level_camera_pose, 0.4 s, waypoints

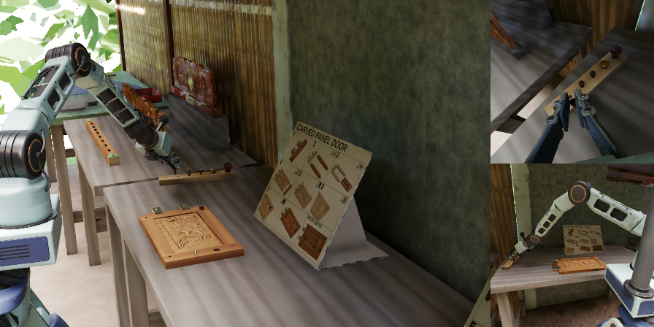R -272 605 2262, 28 64 72, 93 0 -37, 12. Base. Camera 686, -1 26 96, 100 5 0
R432651815528564572593500463012 B500500500

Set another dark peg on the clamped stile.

R428651779506563577600501491006
